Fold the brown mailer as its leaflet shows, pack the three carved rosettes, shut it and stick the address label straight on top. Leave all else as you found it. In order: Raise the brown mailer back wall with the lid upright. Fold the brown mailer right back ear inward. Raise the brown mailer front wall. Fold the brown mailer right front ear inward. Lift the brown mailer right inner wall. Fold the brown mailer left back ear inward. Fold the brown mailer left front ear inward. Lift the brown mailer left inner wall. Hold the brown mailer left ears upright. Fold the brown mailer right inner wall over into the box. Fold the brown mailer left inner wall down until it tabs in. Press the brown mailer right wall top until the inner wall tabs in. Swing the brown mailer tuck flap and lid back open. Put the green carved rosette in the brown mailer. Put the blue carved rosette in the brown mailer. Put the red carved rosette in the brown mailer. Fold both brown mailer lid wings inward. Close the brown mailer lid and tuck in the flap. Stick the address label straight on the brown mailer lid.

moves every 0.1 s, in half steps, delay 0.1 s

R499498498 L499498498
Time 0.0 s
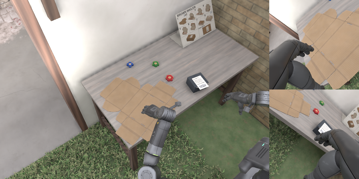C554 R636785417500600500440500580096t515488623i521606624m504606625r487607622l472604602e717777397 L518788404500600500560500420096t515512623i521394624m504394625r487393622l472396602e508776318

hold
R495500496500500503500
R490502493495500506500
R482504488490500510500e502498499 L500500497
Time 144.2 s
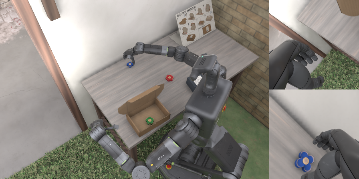C554 R478831559500600500426500568079t515499625i521594626m504594626r487594622l473594608e575787531 L438814395500600500528500404040t515481624i521426625m504426626r488425621l472423609e497795326

R501558504i500499500m500499500
R501566504t500507501i500497501m500498500
R500546500t500499500i500501500m500500499
R502526499t500503500i500498500m500499500e499506498
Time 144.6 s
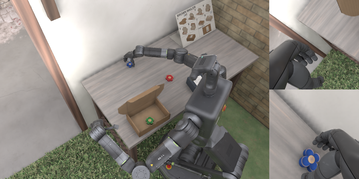C554 R478842560500600500426500568073t515504625i521592626m504592625r487593622l473592608e574792530 L438814395500600500528500404040t515481624i521426625m504426626r488425621l472423609e497795326

Rt500506500i500496500m500498500
Rt500510500i500494500m500497500
R503498500t500499499i500499499r500497500l500499500
Rt500501499i500498499m500495500r500495500l500494501
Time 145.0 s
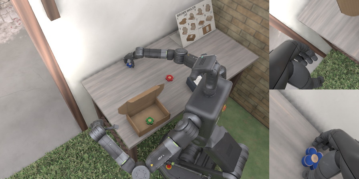C554 R478843559500600500427500568064t515510625i521587626m504590625r487592622l473591609e574791530 L438814395500600500528500404040t515481624i521426625m504426626r488425621l472423609e497795326

Rt500502499i500496499m500495500r500495500l500495501
Rt500504500i500494500m500495500r500495500l499499499
Rt500505500i500494500m500495500r500495500l499502499
Rt500504500i500494500m500495500r500495500l499503498
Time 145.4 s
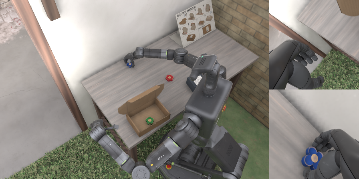C554 R478843559500600500427500568056t515512624i521582625m504584625r487585622l474583611e574792530 L438814395500600500528500404040t515481624i521426625m504426626r488425621l472423609e497795326

Rt500504500i500495500m500495500r500495500l499503498
Rt500504500i500495500m500495500r500495500l499504498
Rt500499500i500500501m500495500r500495500l499508498
Rm500495500r500495500
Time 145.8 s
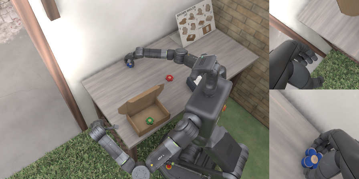C554 R478843559500600500427500568049t515514624i521578625m504578625r487579622l474584611e574792530 L438814395500600500528500404040t515481624i521426625m504426626r488425621l472423609e497795326

Rt500503500i500499500m500501500r500494500
Rt500509499i500496499m500501499
Rt500514499i500494499m500499499
Rm500497499
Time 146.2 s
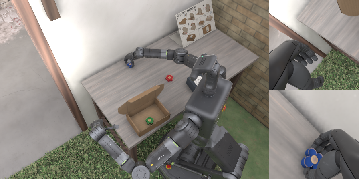C554 R478843559500600500427500568048t516515624i521577625m504578625r487575622l473590609e574792530 L438814395500600500528500404040t515481624i521426625m504426626r488425621l472423609e497795326

Ri500493500m500496500
R503490500
R503482500i500493499
R501466502
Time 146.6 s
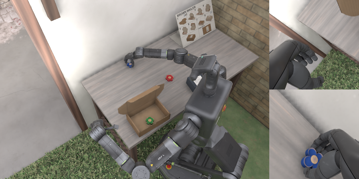C554 R478842560500600501427500568047t516515625i521577626m504577625r487575622l473590609e574791530 L438814395500600500528500404040t515481624i521426625m504426626r488425621l472423609e497795326

R502458499
R502466499
hold
hold
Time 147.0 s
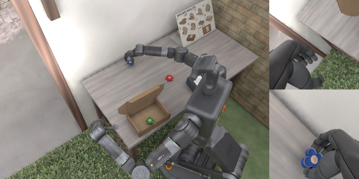C554 R478836559500600501427500568047t516515625i521577625m504577625r487575622l473590609e574789531 L438814395500600500528500404040t515481624i521426625m504426626r488425621l472423609e497795326

hold
R500460500
R502420499
R502392499
R504398499
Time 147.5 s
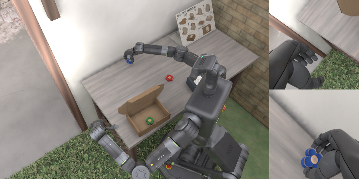C554 R478826560500600501427500568047t516515625i521577625m504577625r487575622l473590609e574784532 L438814395500600500528500404040t515481624i521426625m504426626r488425621l472423609e497795326

R503432500
hold
hold
hold
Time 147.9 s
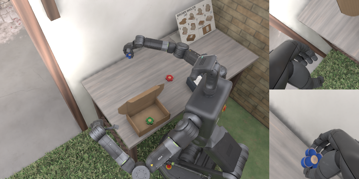C554 R478815559500600500427500568047t516515625i521577625m504577625r487575622l473590609e573780532 L438814395500600500528500404040t515481624i521426625m504426626r488425621l472423609e497795326

hold
B498501498
B491506493
B482513486
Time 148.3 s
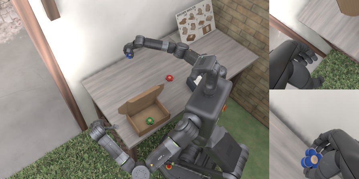C554 R479816560500600500427500568047t516515625i521577625m504577625r487575622l473590609e575780531 L438814395500600499528499404040t515481624i521426625m504426626r488425621l472423609e497795326

B472520479
B464526472
B457531466
B451535461
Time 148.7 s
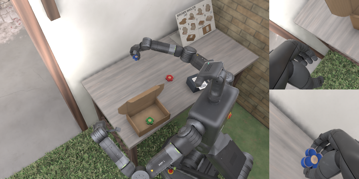C554 R497815552500600500432500574047t516515625i521577625m504577625r487575622l473590609e590780517 L443814391500600500520500402040t515481624i521426625m504426626r488425621l472423609e497795317

B447539458
Rt499512498i499494499r501497499 B446540457
B446541456
B447539457
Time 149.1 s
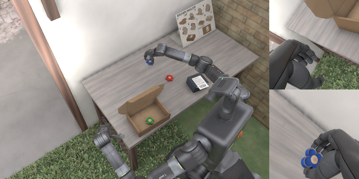C554 R524815536500600500442500582047t515515624i521577625m504577625r488575622l473590609e612780490 L451814384500600500508500400040t515481624i521426625m504426626r488425621l472423609e494795304

B450538459
B453535462
B460530467
B466524473
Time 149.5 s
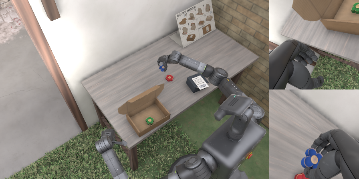C554 R546815520500600501452500588047t515515624i521577625m504577625r488575622l473590609e628780465 L456814377500600500497500400040t515481624i521426625m504426626r488425621l472423609e491795293

B475517480
B484511488
hold
hold
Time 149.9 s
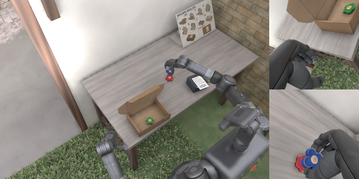C554 R554815514500600501455499590047t515515624i521577625m504577625r488575622l473590609e634780455 L458814374500600500492500400040t515481624i521426625m504426626r488425621l472423609e489795289

hold
hold
hold
hold
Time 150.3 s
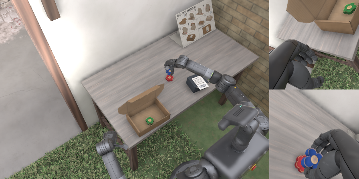C554 R554815515500600500455500589047t515515624i521577625m504577625r488575622l473590609e633780455 L458814375500600500493500400040t515481624i521426625m504426626r488425621l472423609e489795290

hold
R511498457500490500500
R520498414500478500500
R527498387500472500500
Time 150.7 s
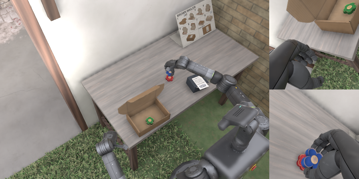C554 R555815507500600501450500586047t515515624i521577625m504577625r488575622l473590609e640782456 L458814375500600500493500400040t515481624i521426625m504426626r488425621l472423609e489795290

R529496386500470500500
R529492389498472501500e567510504
R527490387497470500500r500498500e560504501
R525486387497470500500e546500499
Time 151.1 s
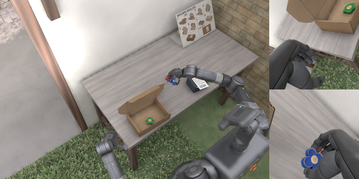C554 R560814488500600501436499576047t515515624i521577625m504577625r488575622l473590609e651785457 L458814375500600500493500400040t515481624i521426625m504426626r488425621l472423609e489795289

R519484386499470498500e533502498
R506486388499472498500e514502500
R487488389497472500500e491502501
R463494396497472500500e464504501
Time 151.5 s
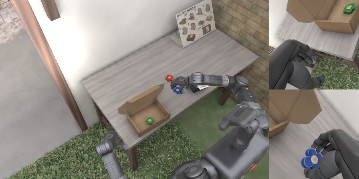C554 R562812463500600501420500560047t515515624i521577625m504577625r487575622l473590609e657785457 L458814375500600500493500400040t515481624i521426625m504426626r488425621l472423609e489795290

R443504406498470501500e442506497
R424514421500470500500
R413520437500472500500
R404526448500472500500
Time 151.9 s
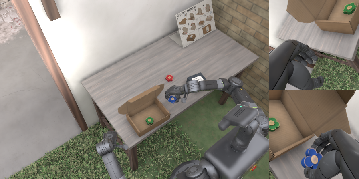C554 R550813448500600501411500545047t515515624i521577625m504577625r487575622l473590609e648787456 L458814375500600500493500400040t515481624i521426625m504426626r488425621l472423609e489795289

R401532455500472500500
R401532460498472501500
R410532466498474501500
R440520479500482503500
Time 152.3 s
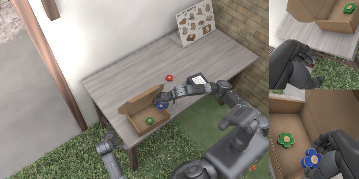C554 R528820438501600499403501525047t515515624i521577625m504577625r487575622l473590609e626790451 L458814375500600500493500400040t515481624i521426625m504426626r488425621l472423609e489795290

R477508492
hold
R504498502
hold
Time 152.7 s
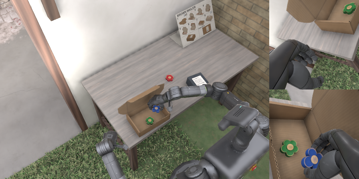C554 R525821437500600500402500522047t515515624i521577625m504577625r487575622l473590609e624791450 L458814375500600500493500400040t515481624i521426625m504426626r488425621l472423609e489795290

hold
hold
R501496502
hold
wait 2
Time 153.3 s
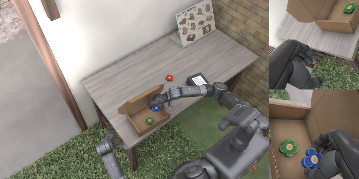C554 R525821437500600500402500522047t515515624i521577625m504577625r487575622l473590609e624791450 L458814375500600500493500400040t515481624i521426625m504426626r488425621l472423609e489795290

R502536503e504510499
R499572506i501495500m500497499
R500590507
R498578504
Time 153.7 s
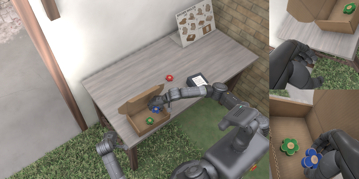C554 R524828438500600500402500522047t515515624i521577625m504577625r487575622l473590609e624793449 L458814375500600500493500400040t515481624i521426625m504426626r488425621l472423609e489795290

R501562502
R503546500t499509499i500496499
R503524500t500503500i500499500m500499500r500499500
Rt500499500i500501500m500501500r500501500
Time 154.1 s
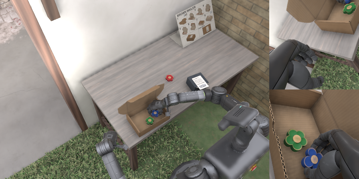C554 R524842438500600500402500522047t515515624i522577625m504577625r487575622l473590609e626800447 L458814375500600500493500400040t515481624i521426625m504426626r488425621l472423609e489795289

Rt500499500i500502500m500502500r500502500l500501499
Rt500499500i500502500m500502500r500502500l500502499
Rt500498500i500503500m500503500r500503500l500504499
Rt500495500i500506500m500505500r500507500l499507497
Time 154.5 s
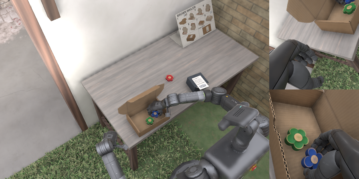C554 R524842438500600500402500522051t515513624i522579626m504579625r487577622l473589609e626800447 L458814375500600500493500400040t515481624i521426625m504426626r488425621l472423609e489795289

Rm500505500r500508500l499506498
Rl500502499
Ri499501500l500499501
Rl500497501
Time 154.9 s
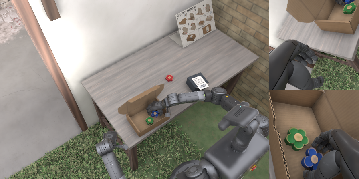C554 R524842438500600500402500522061t515509624i521585626m504584625r487585622l472594607e626800447 L458814375500600500493500400040t515481624i521426625m504426626r488425621l472423609e489795290

Rl500496502
Rl500496502
Rl500496501
Rl500496501
hold
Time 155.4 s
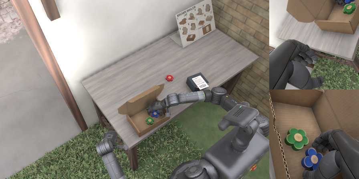C554 R524842438500600500402500522061t515508624i521585626m504585625r487585622l473587610e626800447 L458814375500600500493500400040t515481624i521426625m504426626r488425621l472423609e489795290

R505474497t500494500i500506500m500506500r500506500l500507498
R507434493t500491500i500509500m500510500r500509500l499511496
R512400486
R522392482500502500500e501446519
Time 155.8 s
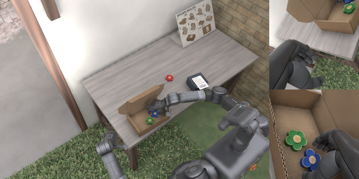C554 R525834438499600500402499522075t515502624i521592626m504592625r487592622l473591608e625796449 L458814375500600500493500400040t515481624i521426625m504426626r488425621l472423609e489795290

R544406479500506500500
R574426479500512500500
R597450487499516498500
R606462508499518498500
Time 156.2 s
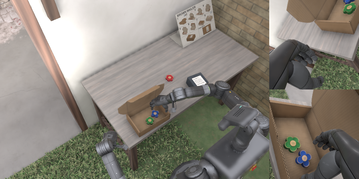C554 R535817434499600500404499527080t515499624i521594626m504594625r487594622l473592608e633789453 L458814375500600500493500400040t515481624i521426625m504426626r488425621l472423609e489795289

R602476536499518498500
R590492561499518498500
R575506581499518498500
R557516594500516500500e574498504
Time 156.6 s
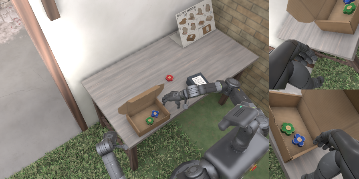C554 R554813442500600500408500539080t515499624i521594626m504594625r487594622l473592608e650789456 L458814375500600500493500400040t515481624i521426625m504426626r488425621l472423609e489795289

R543522602500516500500e560498501
R531524606500516500500e543500499
R521526608500518500500e525504497
R515528610502518499500e510504497
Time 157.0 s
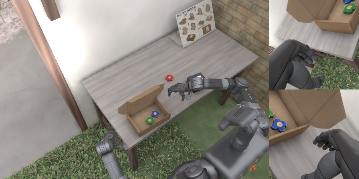C554 R561818462500600499413500549080t515499624i521594626m504594625r487594622l473592608e660789456 L458814375500600500493500400040t515481624i521426625m504426626r488425621l472423609e489795289

R507530610502518499500e497504500
R501528608500516500500
R497526610501518502500
R493524611501518502500
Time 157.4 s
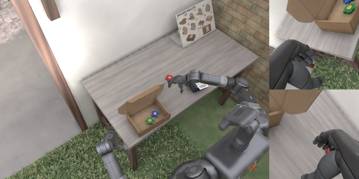C554 R562824484500600499419501559080t515499624i521594626m504594625r487594622l473592608e658789456 L458814375500600500493500400040t515481624i521426625m504426626r488425621l472423609e489795289

R489522611503518500500
R485520609503516500500
R481518607503516500500
R476516608501516502500
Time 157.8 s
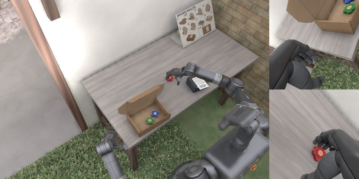C554 R560829506500600500427500568080t515499624i521594626m504594625r487594622l473592608e646789456 L458814375500600500493500400040t515481624i521426625m504426626r488425621l472423609e489795290

R478510587501514502500
R488506545
hold
hold
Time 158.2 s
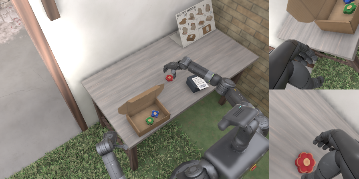C554 R557831520500600499432500574080t515499624i521594626m504594625r487594622l473592608e635787454 L458814375500600500493500400040t515481624i521426625m504426626r488425621l472423609e489795290

hold
hold
hold
hold
R500498497
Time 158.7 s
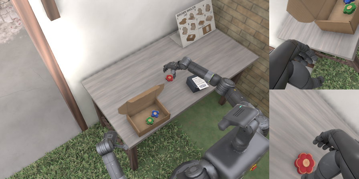C554 R556831520500600500432500574080t515499624i521594626m504594625r487594622l473592608e635787454 L458814375500600500493500400040t515481624i521426625m504426626r488425621l472423609e489795290

hold
hold
hold
R506520501
R507542503
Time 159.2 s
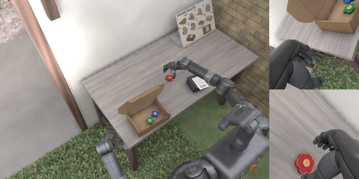C554 R556832520500600500432500574080t515499624i521594626m504594625r487594622l473592608e635787454 L458814375500600500493500400040t515481624i521426625m504426626r488425621l472423609e489795290

R507550503
R503538500
R502530499
R502528499
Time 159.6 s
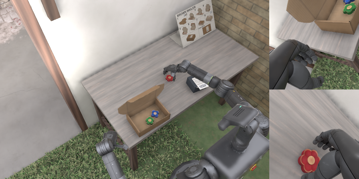C554 R557841521500600500432500574080t515499624i521594626m504594625r487594622l473592608e634791453 L458814375500600500493500400040t515481624i521426625m504426626r488425621l472423609e489795290

R502518499
hold
hold
Rt500503500i500498500m500497500r500498500l500496501
Rt500505500i500496500m500495500r500496500l500494501
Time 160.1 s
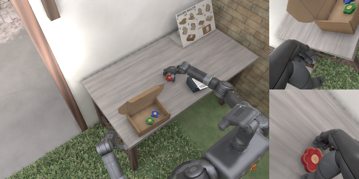C554 R557843521500600500432500574080t515499624i521594626m504594625r487594622l473592608e634792453 L458814375500600500493500400040t515481624i521426625m504426626r488425621l472423609e489795290

Rt500505500m500495500l499496500
Rt500505500i500496500m500495500r500496500l499500499
Rt500505500i500496500m500495500r500496500l499503498
Rt500505500i500496500m500495500r500496500l499503498
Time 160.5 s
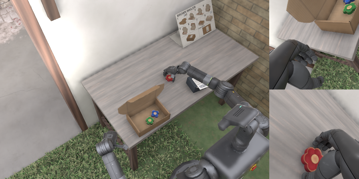C554 R557843521500600500432500574068t515506624i521589626m504588625r487589622l473582611e634792453 L458814375500600500493500400040t515481624i521426625m504426626r488425621l472423609e489795290

Rt500505500i500496500m500495500r500496500l499508498
Rt500505500i500496500m500495500r500495500
Rt500499500i500496500m501500500r500495500
Rt500499500i500496500m500501500r500495500
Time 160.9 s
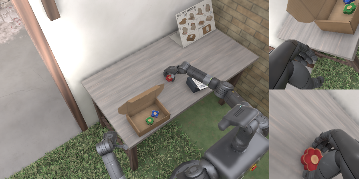C554 R557843521500600500432500574060t515509624i521584626m504584625r487584622l472589609e634792453 L458814375500600500493500400040t515481624i521426625m504426626r488425621l472423609e489795290

Ri500495500r500495500
Ri500495500r500495500
Ri500495500r500495500
Rt500502500i500499500r500498500
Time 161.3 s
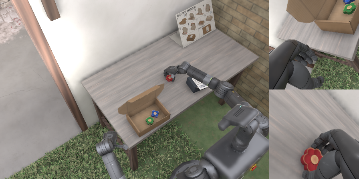C554 R557843521500600500432500574059t515508624i521579626m504585625r488577622l472590609e634792453 L458814375500600500493500400040t515481624i521426625m504426626r488425621l472423609e489795290

Rt500507500i500498500m500498500
Rt500512499i500496499m500497499
R502496499t500513499i500494499
R502490499m500497500e501488504
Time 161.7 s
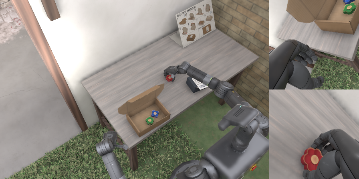C554 R557843521500600500432500574056t515510624i521579625m504584625r487577622l472590609e634792453 L458814375500600500493500400040t515481624i521426625m504426626r488425621l472423609e489795290

R502480499t501512499i500492499m500495500r500497499
R502466499
R502460499
R500468500
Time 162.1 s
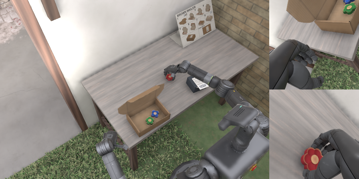C554 R557838520500600500432500574056t516510624i521578625m504584625r487576621l472590609e635789454 L458814375500600500493500400040t515481624i521426625m504426626r488425621l472423609e489795290

R503484500
hold
hold
hold
R512484465
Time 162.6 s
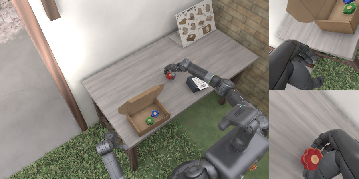C554 R557836521500600500432500574056t516510624i521578625m504584625r487576621l472590609e635788454 L458814375500600500493500400040t515481624i521426625m504426626r488425621l472423609e489795290

R523468429500498500500
R532462401t499512499
R530464390499496498500
R522468383499494498500e568500503
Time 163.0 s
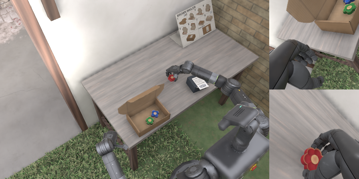C554 R561830507500600501432499573056t516510624i521578625m504584625r487576621l472590609e651790456 L458814375500600500493500400040t515481624i521426625m504426626r488425621l472423609e489795289

R517468380e554496500
R510470380498496501500e537496500
R500470380498496501500
R488474380499494498500
